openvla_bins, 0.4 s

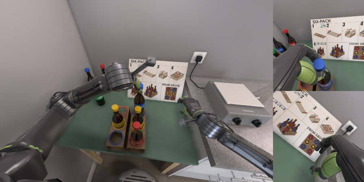R 266 95 600, -1 29 96, -1 -96 29, 44, tips 15 17 124, 24 76 125, 6 76 125, -10 40 66, -22 39 60. L 14 -10 488, 42 53 73, 32 67 -67, 18, tips 15 -30 124, 23 -62 125, 6 -64 125, -10 -43 56, -22 -42 51. Base. Head 6 45. Camera 626, 0 -71 -71

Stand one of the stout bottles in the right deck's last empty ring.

128 128 128 128 128 128 116 128 128 128 128 128 128 128 128 128 128 128 128 128 128 128 127 134 132 128 128 128 9 128 128 128 128 128 128 128 128 128 128 128 128 128 128 128 128 128 128 128 128
